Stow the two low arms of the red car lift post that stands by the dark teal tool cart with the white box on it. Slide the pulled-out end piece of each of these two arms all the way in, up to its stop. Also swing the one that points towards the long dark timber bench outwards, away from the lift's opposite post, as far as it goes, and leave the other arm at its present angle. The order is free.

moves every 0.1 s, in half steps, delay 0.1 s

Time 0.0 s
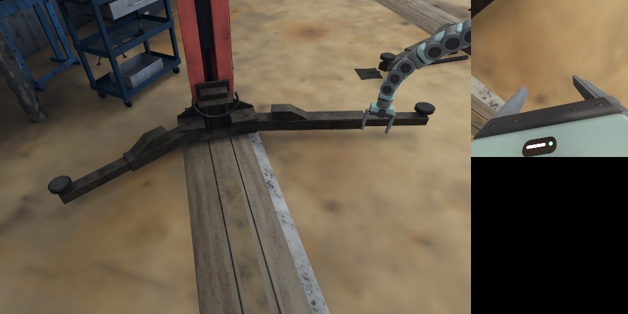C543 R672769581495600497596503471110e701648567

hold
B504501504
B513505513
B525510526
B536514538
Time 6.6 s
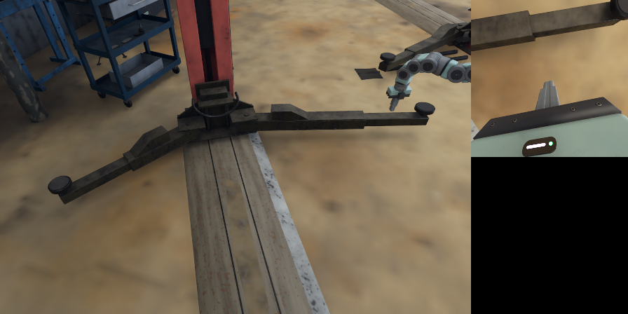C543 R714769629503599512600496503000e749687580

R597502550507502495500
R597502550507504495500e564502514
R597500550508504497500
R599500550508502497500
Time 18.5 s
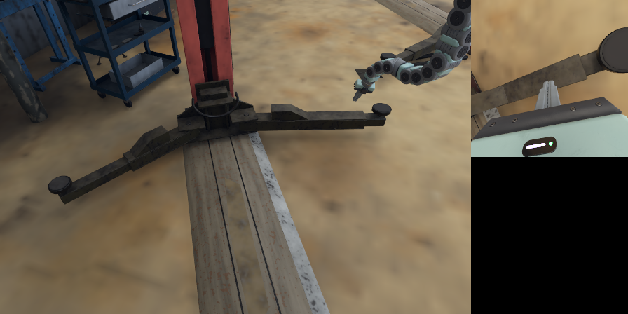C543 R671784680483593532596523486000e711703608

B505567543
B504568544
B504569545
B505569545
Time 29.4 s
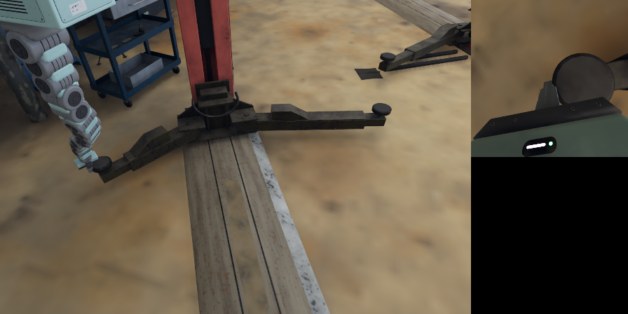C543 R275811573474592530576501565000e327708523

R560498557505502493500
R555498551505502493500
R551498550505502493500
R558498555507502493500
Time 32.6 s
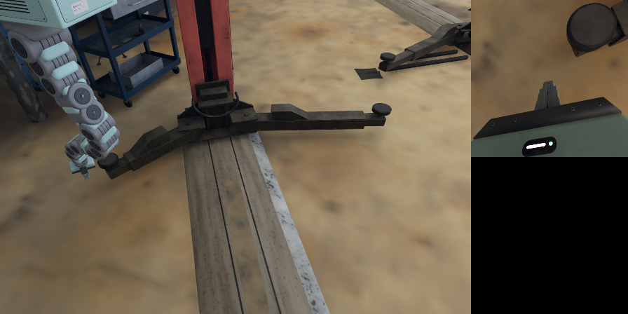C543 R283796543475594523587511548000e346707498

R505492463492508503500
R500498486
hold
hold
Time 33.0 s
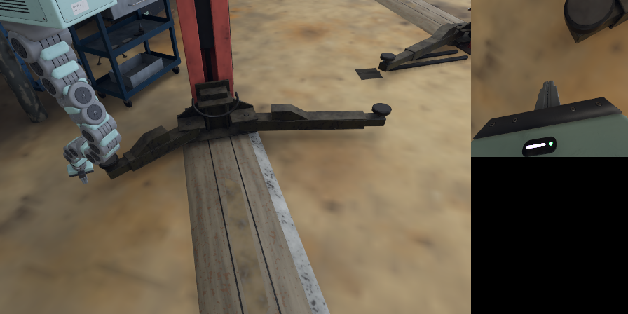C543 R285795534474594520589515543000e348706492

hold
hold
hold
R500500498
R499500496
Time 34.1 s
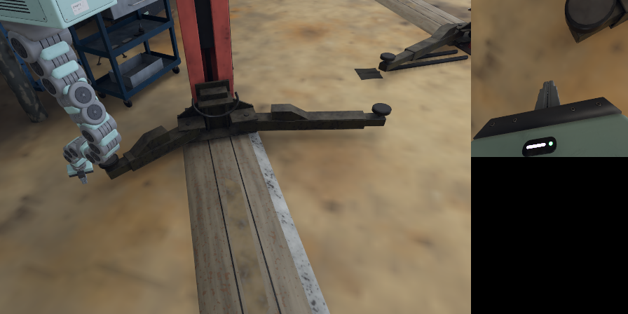C543 R285795534474594520589515543000e348706492

B499480505
B499472507
B499465509
B499459511
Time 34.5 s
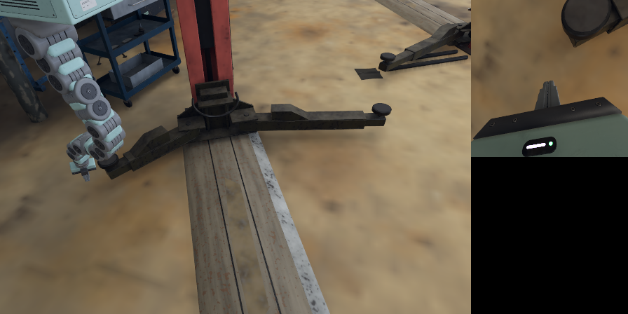C543 R287795539474594520588515544000e352706498

B499453513
B499448514
B499443515
B498440516
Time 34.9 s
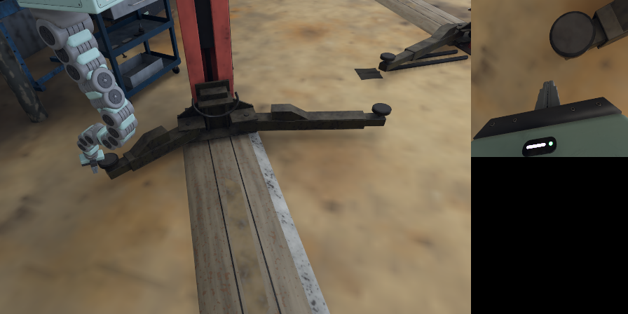C543 R294795555473594519587515548000e360706516

B498436517
B499434517
B499432518
B499431518
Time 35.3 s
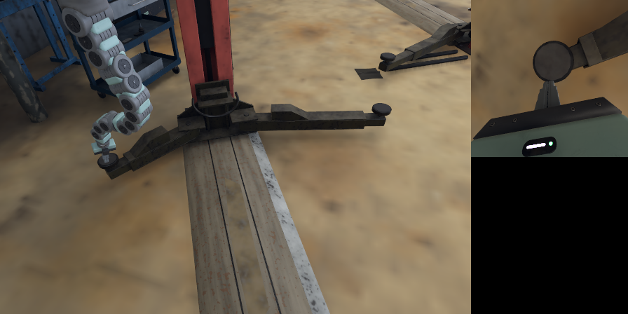C543 R302795577472594517584515552000e370706541

B499430519
B499431518
B498433518
B498435517
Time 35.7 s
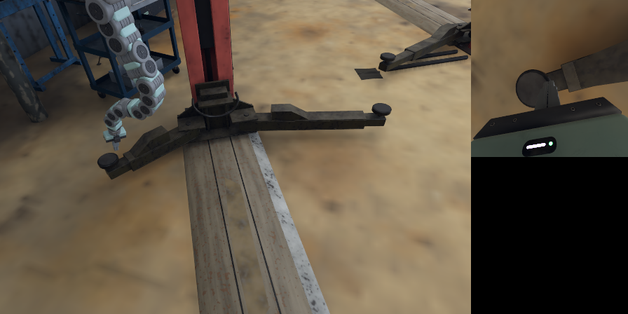C543 R310795601471594516581515557000e379706569

B499438517
B499442516
B499447514
B499452512
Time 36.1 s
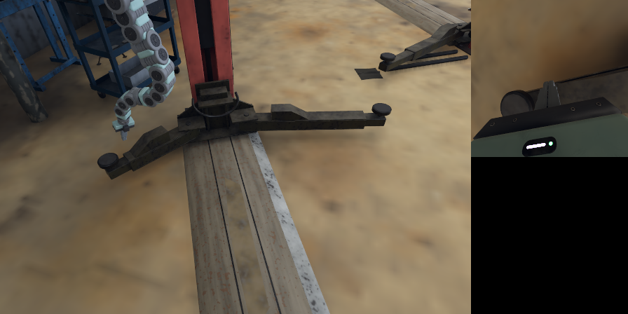C543 R315794623470594514578515561000e386706595

B499457511
B499463510
B499470508
B499477506
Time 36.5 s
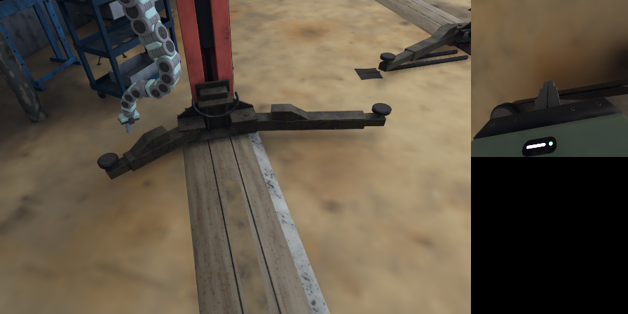C543 R318794639470594513576515564000e390706613

B498484505
B498491503
hold
hold
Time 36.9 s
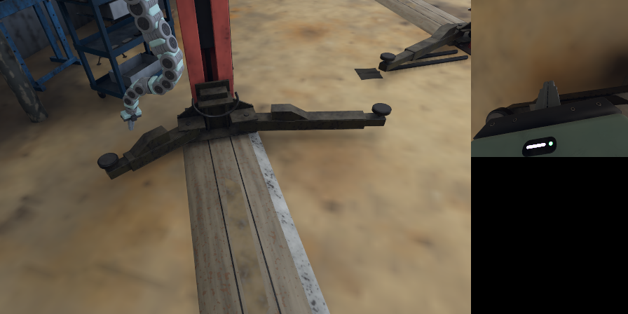C543 R320794645470594512575515565000e392706621

hold
hold
hold
R509500475498500500500
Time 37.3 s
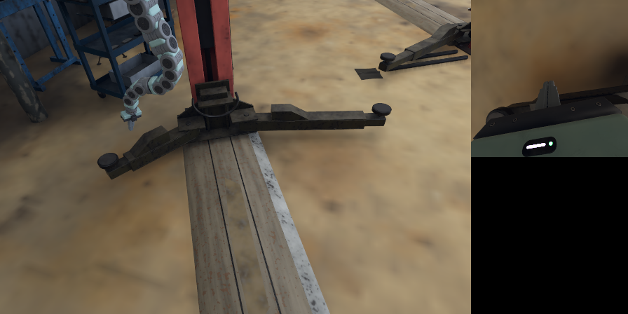C543 R320794644470594512575515565000e392706620

R517502447496500501500
R528504422494498499500
R533506411492498499500
R532508407492498499500
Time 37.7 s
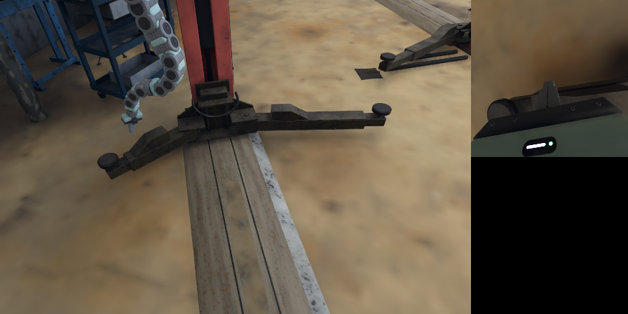C543 R323795635470595510574517565000e396705614

R534514405492498499500
R536522407490498499500
R535530411490498499500
R528538422490498499500
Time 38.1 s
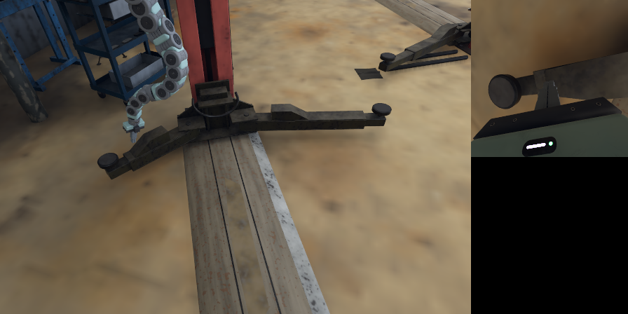C543 R330798614470595504574520565000e401703601

R520548433490500499500
R514556452492500499500
R508558469492498499500
R504556483490496499500
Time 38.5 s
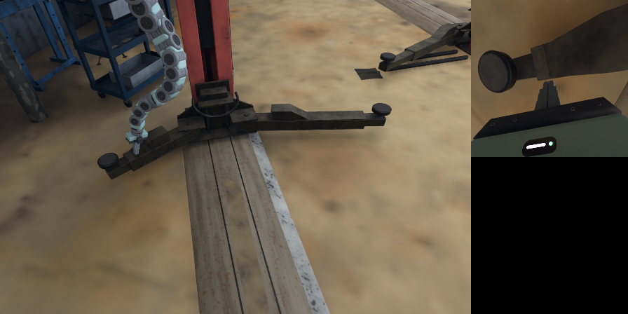C543 R335808599471596497573524563000e401705595

R499552494490498499500
R494546501
R494542503496500499500
R491530509
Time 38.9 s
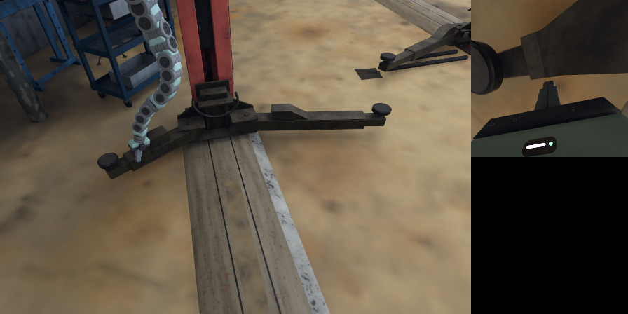C543 R335820598471595492573527563000e396711601

R483516522
R484508520500502500500
R479504523502504502500
R470502530504504503500
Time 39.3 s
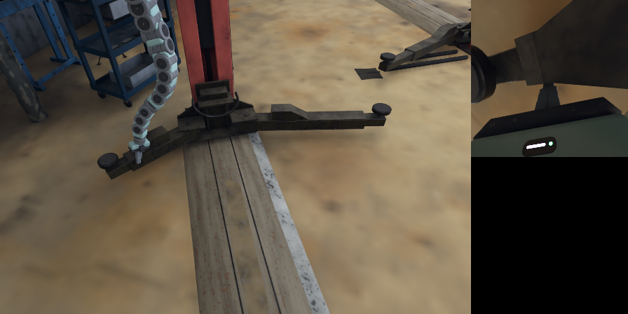C543 R334824599472595490573528562000e391713605

R462500537504504503500
R452500547505506505500
R443500556507508505500
R434500565507510507500
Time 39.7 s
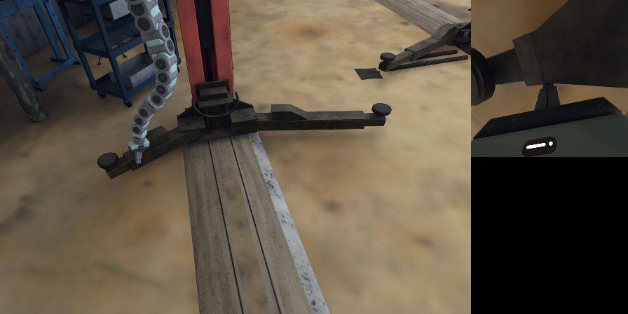C543 R333824600472596491575528560000e389713606

R431498572507510507500
R427498578509512509500
R426498584509514509500
R427496588509514507500
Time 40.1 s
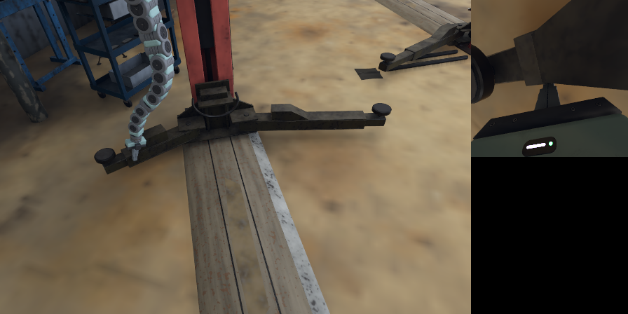C543 R325825608470595494579528555000e383714609

R429496590509514507500
R431494592509514507500
R435494591509514507500
R439492593509514507500
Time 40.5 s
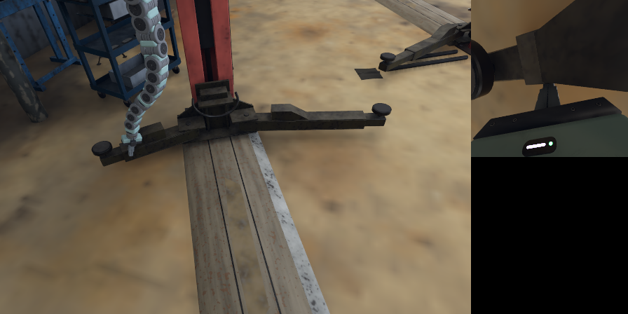C543 R316825620469595500584528547000e374714614

R442492596509514507500
R444490598509514509500
R445490602509514509500
R450490599509514507500
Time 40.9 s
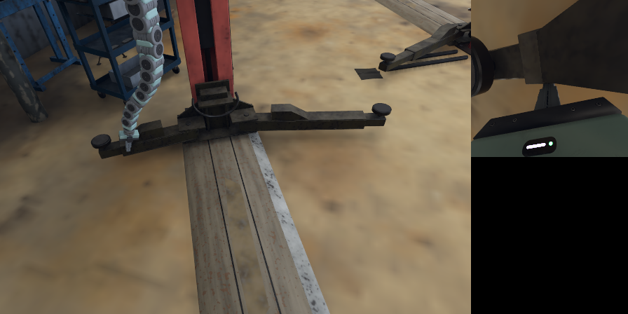C543 R309826632467594505588528539001e367714621

R456488594509512505500
R460488584509510505500
R465488575509508505500
R470488566507508505500
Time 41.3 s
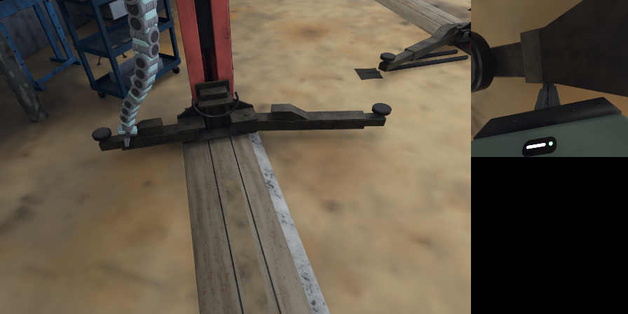C543 R304826645467594509590529531001e359712628

R471486568509506507500
R468486579511506507500
R465486587
R487494536502500502500
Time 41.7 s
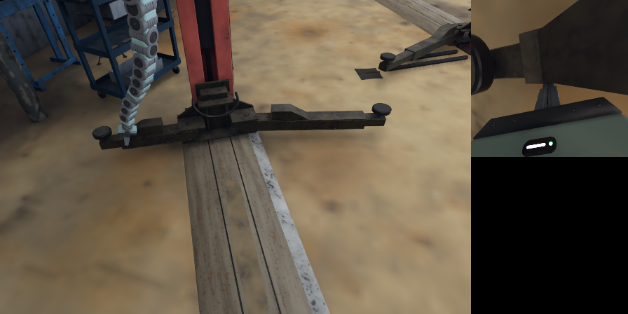C543 R303826646467594510592529527000e357712630

hold
R487496538506500501500
hold
hold
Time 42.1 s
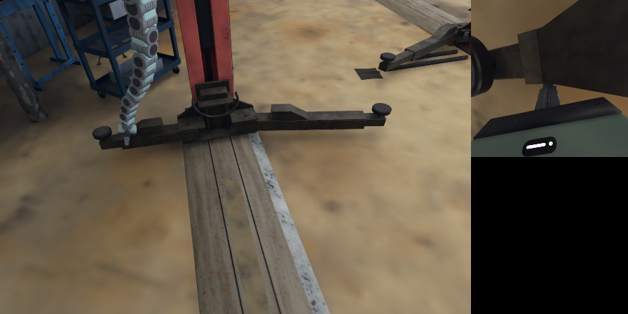C543 R303826646468595507592529526000e357712630

hold
R487494536
R486494534
R488494532
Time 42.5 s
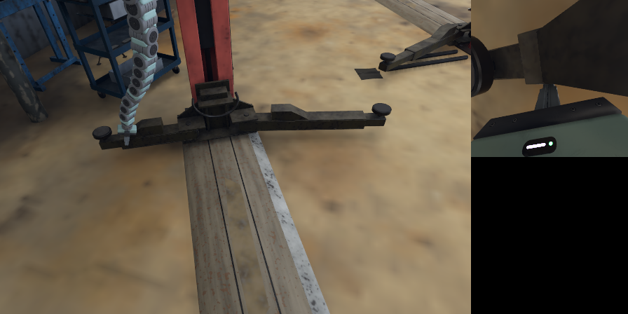C543 R303826646469595508592529526000e358712630

R488494530
hold
R489494526
hold
